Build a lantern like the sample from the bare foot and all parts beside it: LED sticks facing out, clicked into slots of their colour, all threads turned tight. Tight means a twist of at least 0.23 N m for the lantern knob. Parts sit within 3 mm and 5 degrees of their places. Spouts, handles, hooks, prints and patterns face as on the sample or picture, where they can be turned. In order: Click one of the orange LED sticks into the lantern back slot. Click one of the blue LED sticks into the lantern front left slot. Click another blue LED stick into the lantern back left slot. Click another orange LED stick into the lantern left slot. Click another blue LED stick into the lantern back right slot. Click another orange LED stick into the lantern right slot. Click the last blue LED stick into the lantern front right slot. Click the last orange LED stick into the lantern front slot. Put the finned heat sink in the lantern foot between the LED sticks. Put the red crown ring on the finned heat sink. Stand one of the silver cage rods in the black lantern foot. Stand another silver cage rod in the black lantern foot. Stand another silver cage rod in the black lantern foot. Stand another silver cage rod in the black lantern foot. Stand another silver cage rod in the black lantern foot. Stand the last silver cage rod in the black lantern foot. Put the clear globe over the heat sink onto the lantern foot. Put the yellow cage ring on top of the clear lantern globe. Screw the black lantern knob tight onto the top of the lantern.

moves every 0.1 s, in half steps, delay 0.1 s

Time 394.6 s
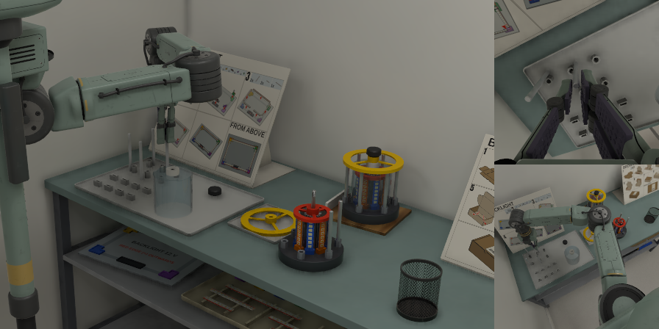C522 R449679747500600500540500409007e477615661

hold
hold
hold
hold
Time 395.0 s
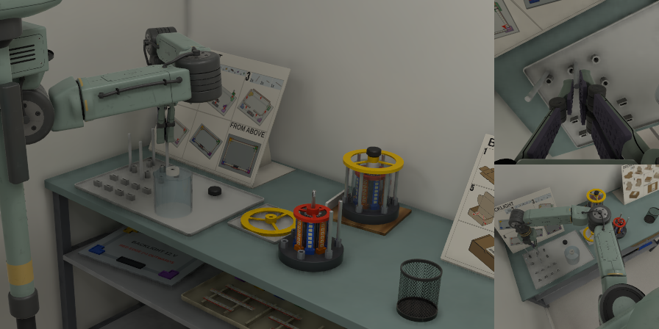C522 R449679747500600500540500409006e477615661

hold
R500484500
R503468497
R515446479e509480475
R529440454
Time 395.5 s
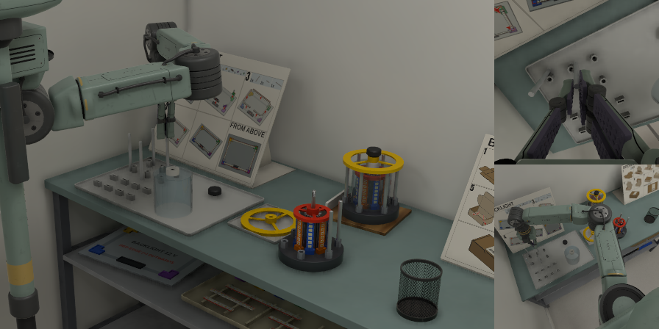C522 R450673746500600500540500409006e477613660

R551448422500498500500
R567464396500496500500
R575474385498494501500
R577478379498494501500
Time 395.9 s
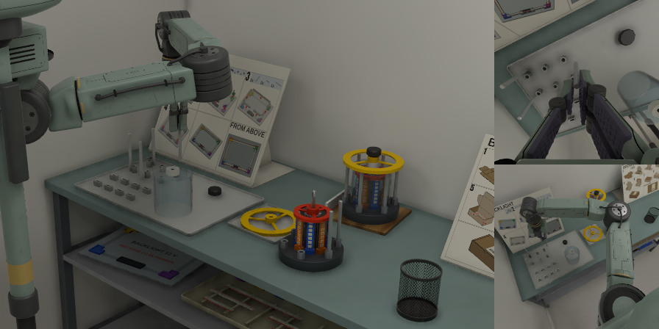C522 R463664727500600501543500410006e483609638

R576480382498494501500e512504377
R576480382498494501500e503504376
R577480379498492501500e494502380
R577478379498492501500
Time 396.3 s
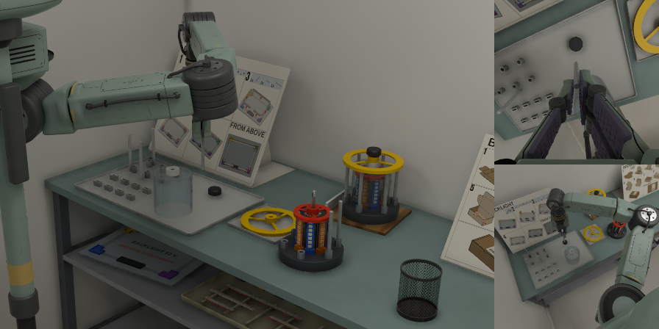C522 R480659699500600501547501412006e484609613

R577480379498494501500
R576478382498494501500
R576480382498494501500e466490402
R576480382498492501500e458470409
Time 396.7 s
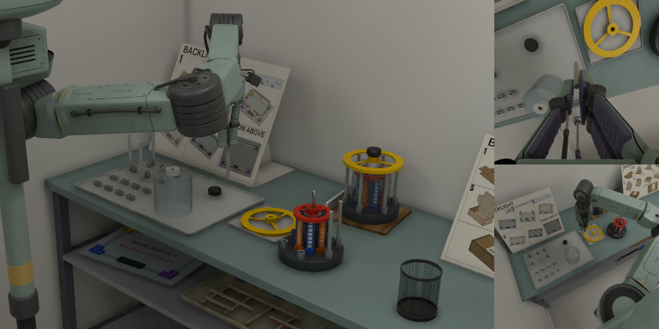C522 R496655675499600500551501414006e479608590

R580480380498492501500
R575480385499494498500
R576482382499494498500
R574486383498494501500e459478445
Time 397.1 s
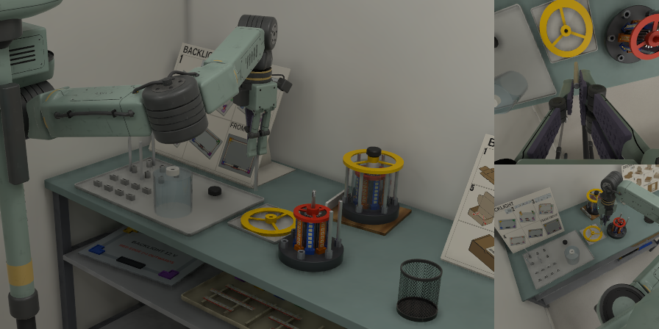C522 R510652654500600500555501417006e470606574

R573488385498494501500e464472458
R570490393
R560494407499496498500
R550498425
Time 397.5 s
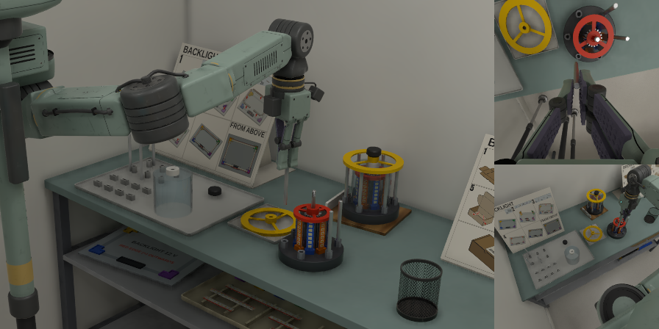C522 R524650631499600500558501418006e463603566

R533500448
R521500466
R511500485
hold
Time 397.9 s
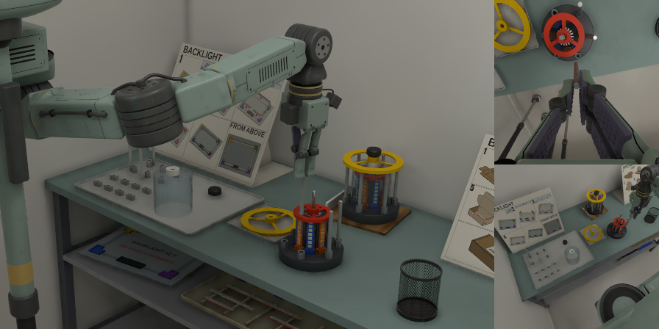C522 R529650623499600500558500419006e462603565

hold
hold
R498510501
R497522499499500498500
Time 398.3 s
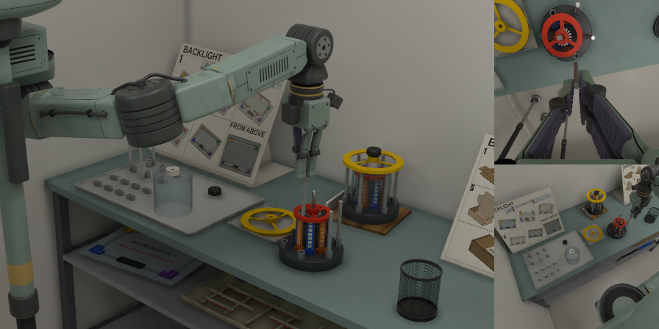C522 R529650623500600500558500419006e462603565

R499542498
R500556500
R500564500
R500562500
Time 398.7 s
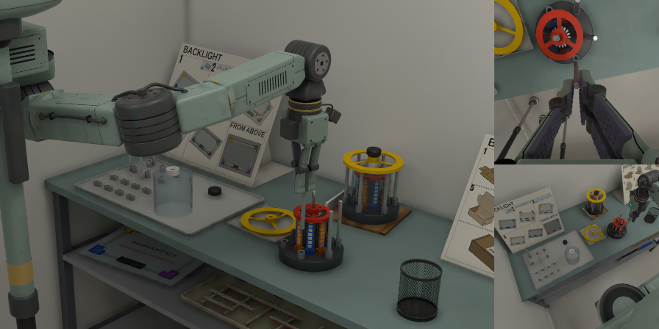C522 R529661623500600499558499419006e462608563

R500550500
R498540501
R500524500
R500512500
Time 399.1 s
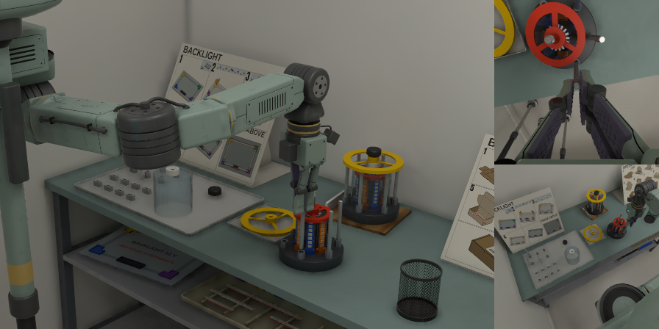C522 R529669623500600499558499419006e462612562

R500510500
R500510500
hold
hold
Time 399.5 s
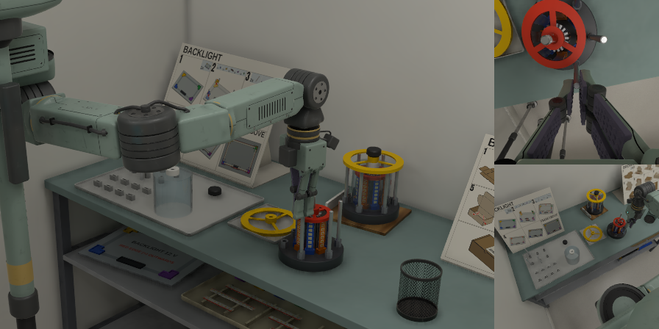C522 R529671623500600499558499419006e462613562

hold
R500508500
R500514500
R500516500
R500510500
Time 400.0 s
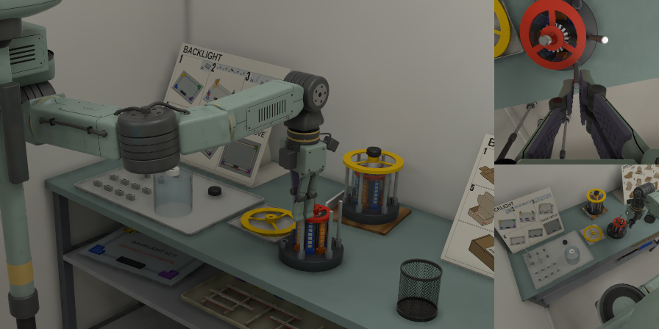C522 R529673623500600499558499419006e462614562

hold
hold
hold
R500502500498500501510
R500500500498500501509
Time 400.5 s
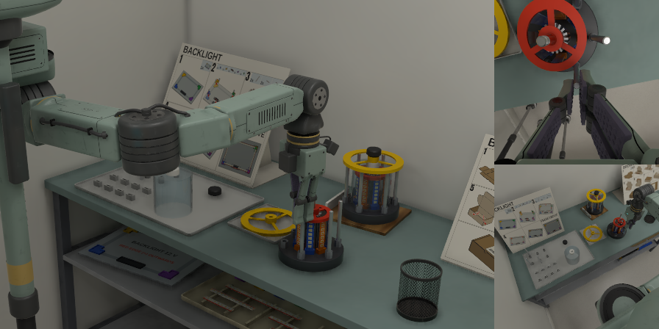C522 R529674623500600499558499419006e462615562

hold
R500500500
R500492500
R500480500
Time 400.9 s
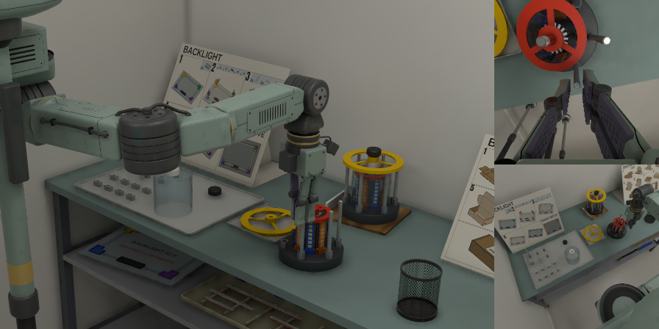C522 R529673623500600499558499419016e463614563

R492462512
R474450532
R450454558
R429474582
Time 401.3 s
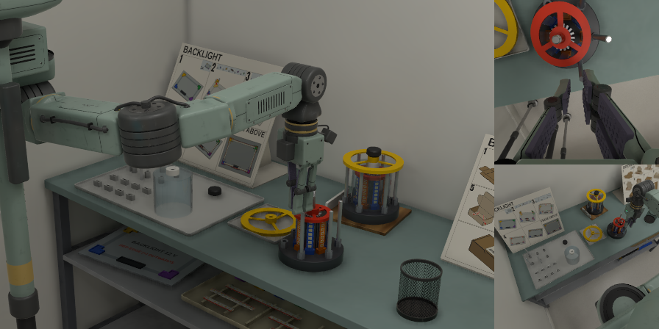C522 R524665629500600499558499419016e463609564

R417490599
R411498606
R407498608503500501500e528496538
R407500608e534500547
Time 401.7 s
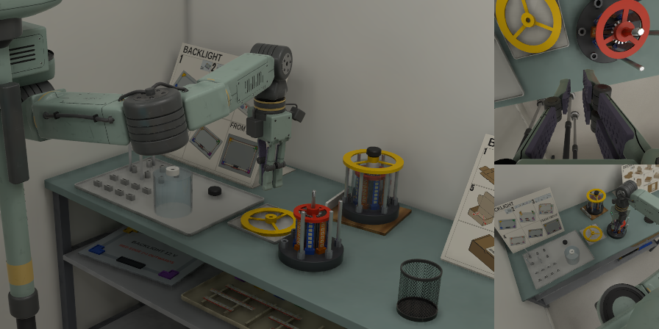C522 R508663647501600498558498419016e467607570

R409500607503500501503
R413498605
R411498606
R407498608
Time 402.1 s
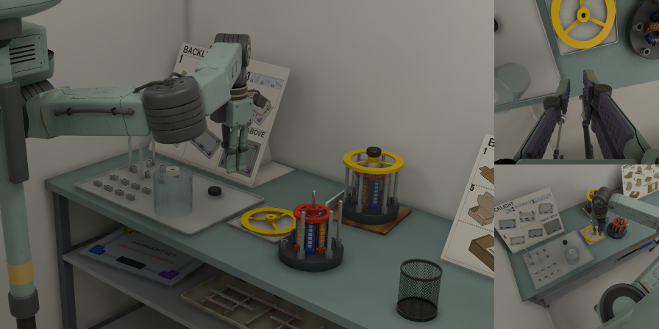C522 R490663669500600499558499419019e475604583

R409500607
R411500606
R413498605
R410498604e520494617
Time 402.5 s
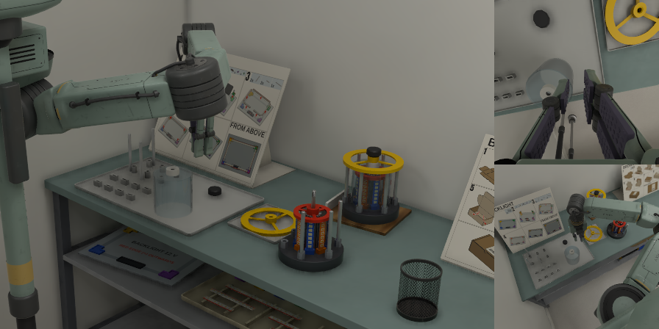C522 R471663691500600499558499419019e482601605

R410498604
R409498607
R412498604
R414498603
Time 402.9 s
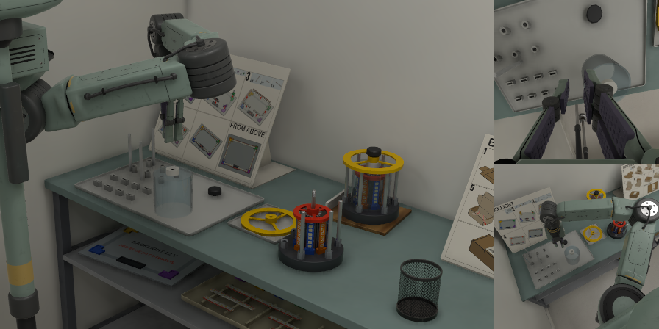C522 R452662713500600499558499419019e482599632

R424498590503500501500
R437498574
R453500555
R470500538
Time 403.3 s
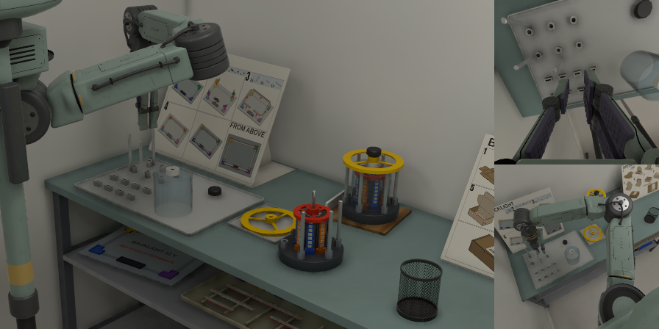C522 R437662730500600499558499419019e477598651

R483500522
hold
R499500503
hold
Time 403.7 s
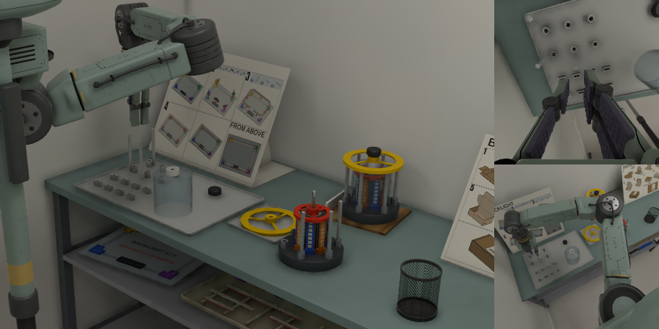C522 R434662734500600499558500419019e476598654

hold
R500512500
R503528501
R503550501
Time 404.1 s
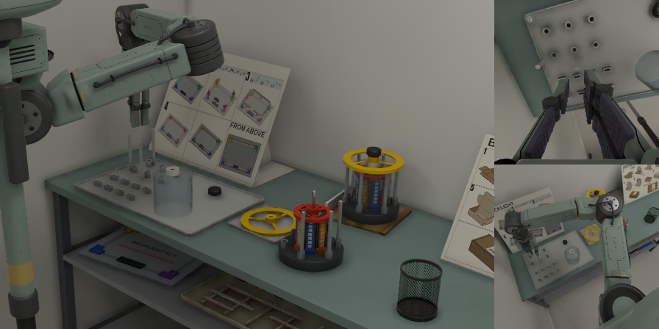C522 R435666734500600500558500419019e477599655

R500562500e508536503
R499560498
R499550498502498499500
R500532500
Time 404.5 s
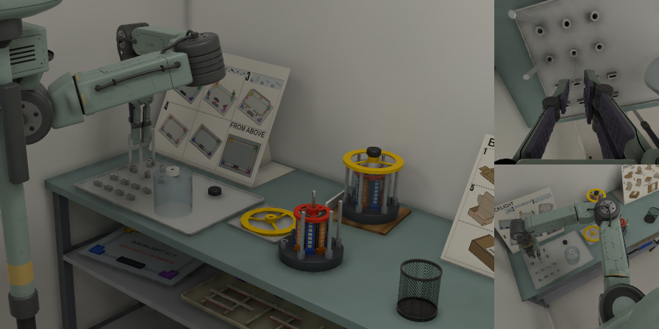C522 R434676734500600500559500419019e478605655

R500520500
hold
hold
hold
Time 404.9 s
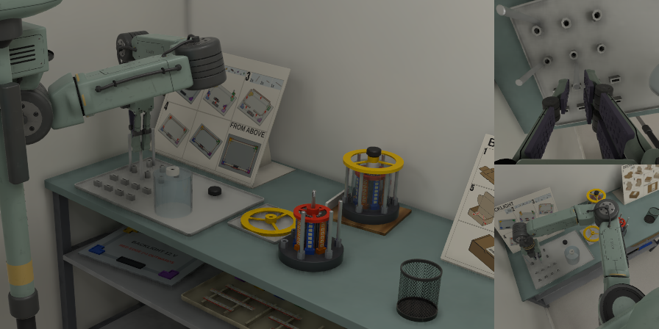C522 R434679734500600500559500419019e478607656

R500500500500500500481
hold
hold
hold
hold
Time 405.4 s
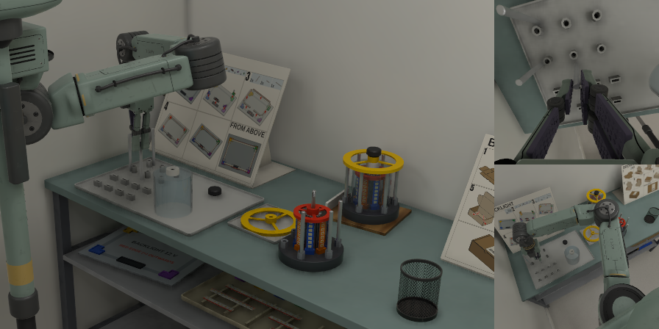C522 R434679734500600500559500419007e478607656

hold
hold
hold
hold
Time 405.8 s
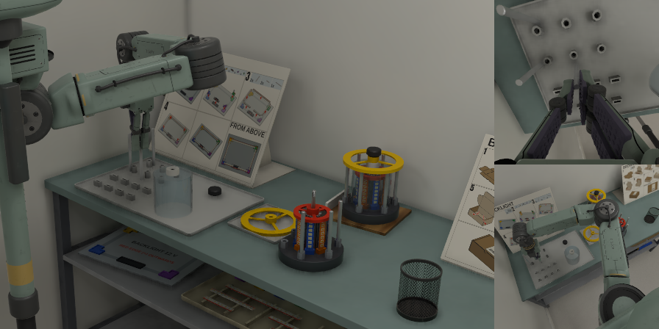C522 R434679734500600500559500419006e478607656

hold
R500486500
R502470499
R516450487
R535440473
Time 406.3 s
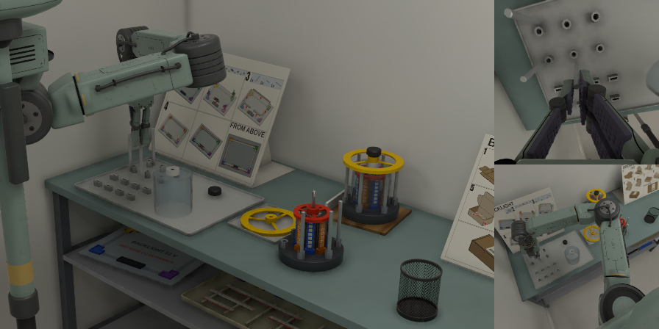C522 R435674733500600500559500419006e478604654

R564446449500496500500
R588464429498492501500
R601480419498488501500
R606482415498486501500
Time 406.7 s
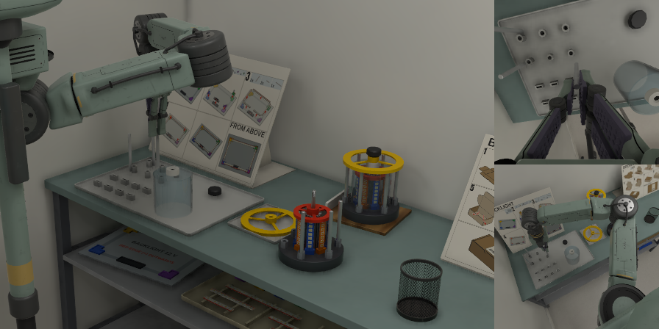C522 R454665718500600500564501423006e482600635

R606484415499486498500e509506391
R607482417499486498500e503510398
R604482416497484499500
R603482418498484501500
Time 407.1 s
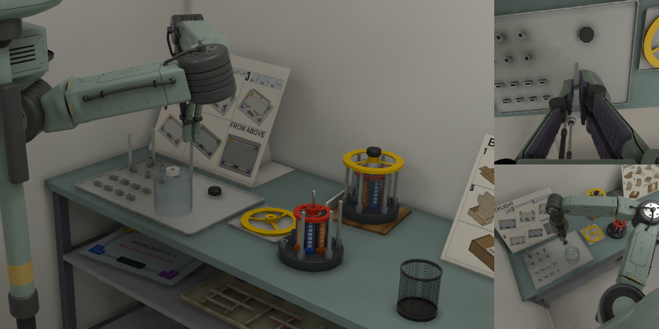C522 R473661703500600501571500429006e483602613

R604484416497486499500
R605482418499486498500
R603482418499486498500
R605482418500486500500
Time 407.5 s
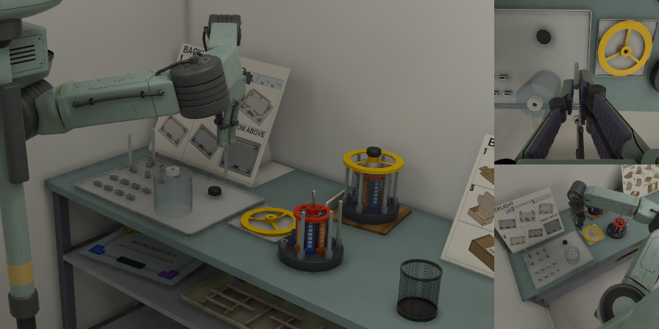C522 R495658686500600500578500437006e480603597

R603482418500484500500
R604482416499484498500
R604482416499484498500
R604482416497486499500
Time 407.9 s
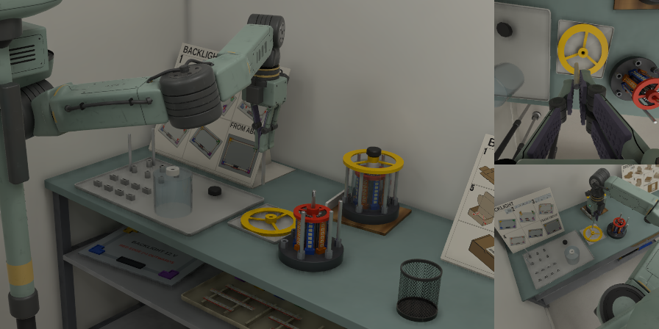C522 R519653667500600501585501447006e477604588

R600482422497488499500
R593484429499490498500
R577486440499492498500
R563490452
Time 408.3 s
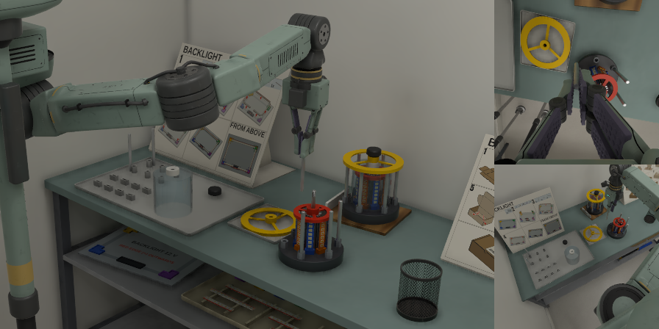C522 R535651654499600500588501452006e476604587

R543494468
R528496478
R513498490
hold
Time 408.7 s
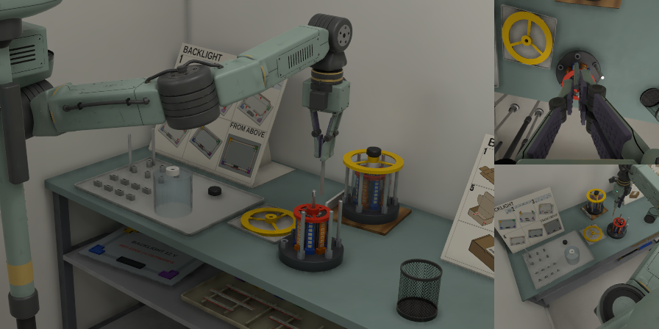C522 R542650648500600500588500453006e477603588

hold
hold
R498508501
R499520503
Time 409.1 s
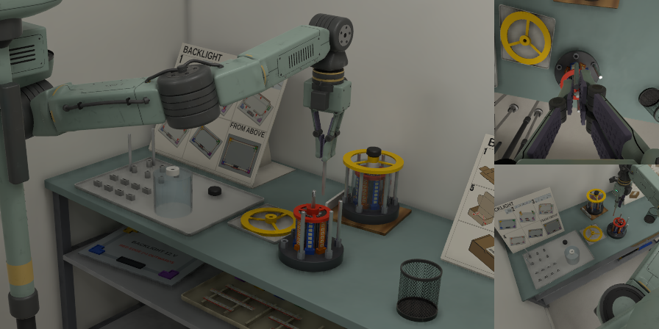C522 R542650649500600500588500453006e477603588

R498540501
R500556500
R500564500e503540490
R500562500
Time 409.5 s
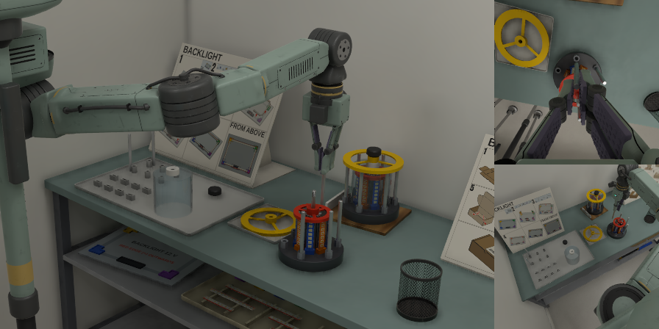C522 R542662649500600500588500453006e477609586

R501554502
R500542500
R500530500
R500524500
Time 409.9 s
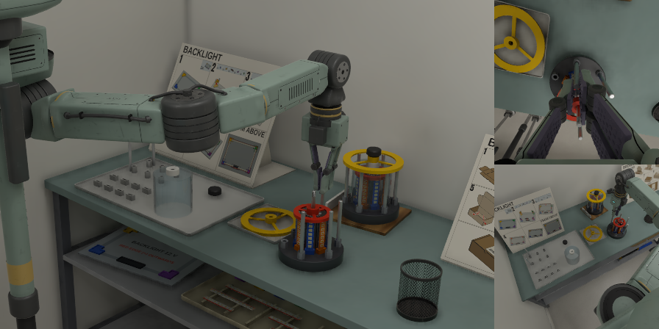C522 R542670649500600500588500453006e477614586

R500520500
R500516500
R500514500
R500510500
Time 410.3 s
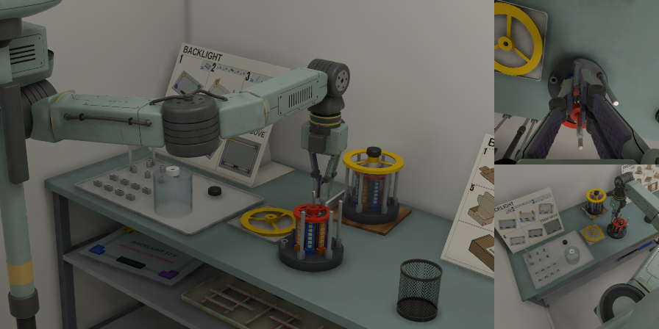C522 R542673649500600500588500453006e477616585

R500506500
hold
hold
R500502500500500500510
R500502500500500500509
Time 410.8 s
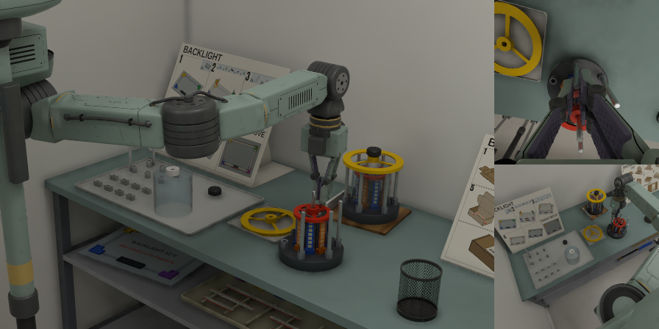C522 R542674649500600500588500453007e477616585

hold
hold
R500490500
R500476500
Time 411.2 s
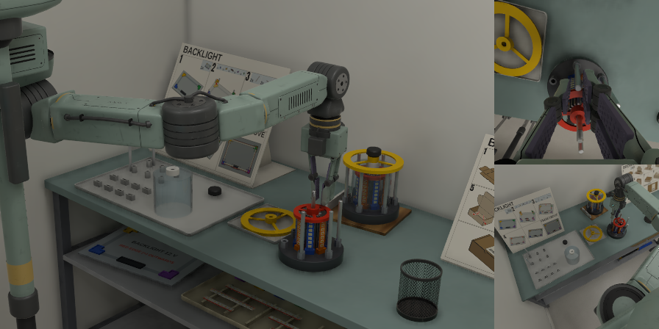C522 R542673649500600500588500453015e477616585

R489460511
R471450531500498500500
R446454560500494500500
R422474585500490500500
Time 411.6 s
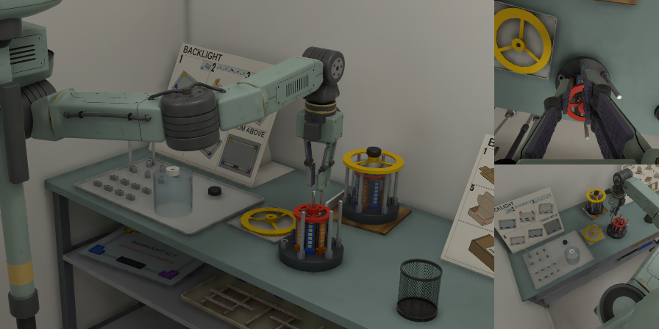C522 R536665655501600500589499454015e477611586

R408490601501488502500
R405498604501486502500
R405498604501484502500
R402500605501482502500
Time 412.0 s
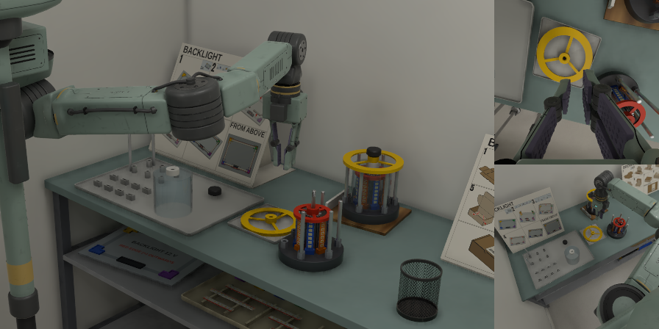C522 R517663676500600500593500463015e480609594

R404498605500482500503
R407498601500482500500
R405498604501482502500e516502578
R402500605501482502500e514504589
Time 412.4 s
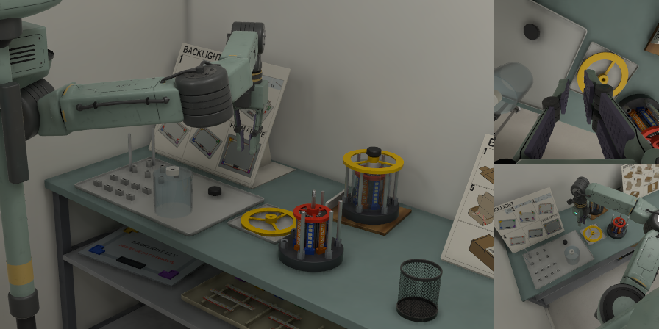C522 R497663697500600500597500475019e483608608

R404500605501482502500
R404498605502482499500
R405498604502482499500
R405498602500482500500
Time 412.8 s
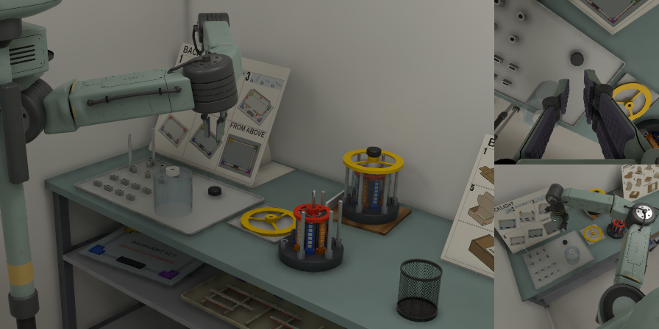C522 R478663718501600500599499488018e484607628

R402498605501482502500
R404498605501482502500
R407498601502482499500
R411498597502486499500
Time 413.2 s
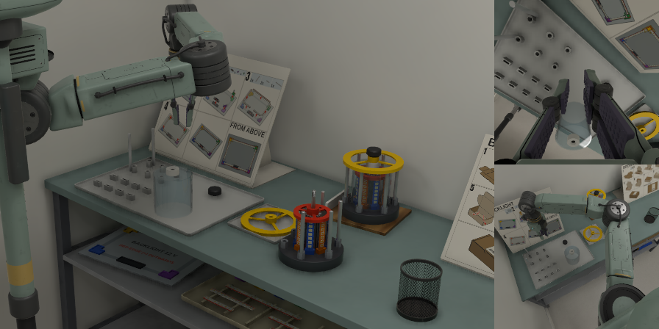C522 R458662740500600499600500501018e479606652

R417498591502490499500
R431500575503494501500
R450500554
R467498537
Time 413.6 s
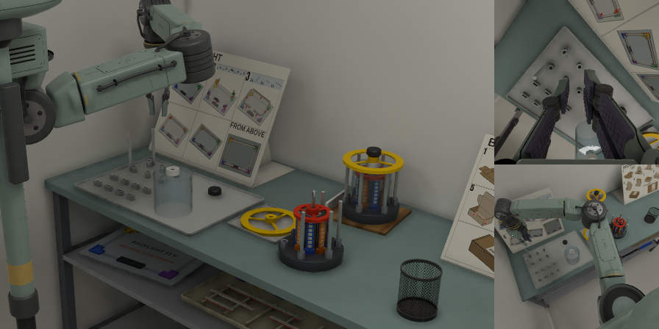C522 R443662755500600500600500506018e471606670

R483498522
R493500509500500500500
hold
hold
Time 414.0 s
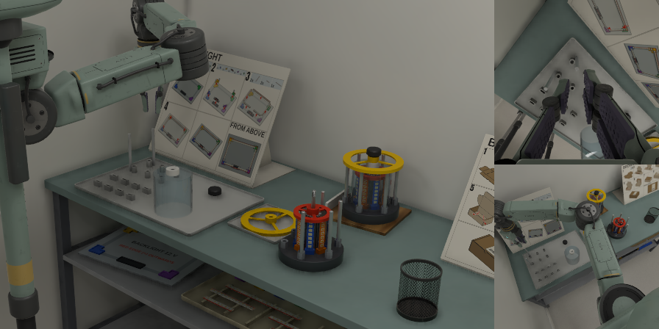C522 R441662758500600500600500506018e469606673

hold
R502512499
R503528501
R501550502
R500564500e505538502
